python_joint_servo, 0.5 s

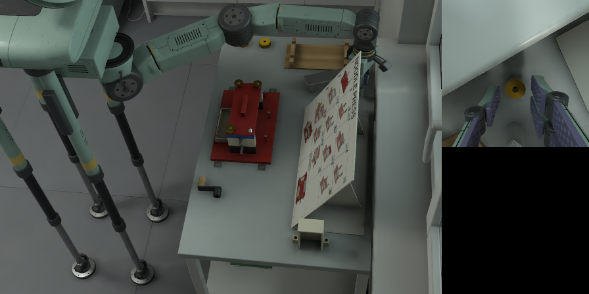R joints -33 98 101 39 76 90 26, 904 172 44, 0 0 -100, -51 -86 0, 36. Torso joints 618. Base. Camera 840 -1179 1560, -17 57 -80, 98 15 -11
arm.servo_j([-0.584, 1.719, 1.766, 0.681, 1.323, 1.566, 0.451])
arm.gripper.move(0.036)
torso.move(0.618)
base.move(0.000, 0.000, 0.000)

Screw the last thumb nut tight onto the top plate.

arm.servo_j([-0.595, 1.700, 1.772, 0.703, 1.332, 1.541, 0.443])
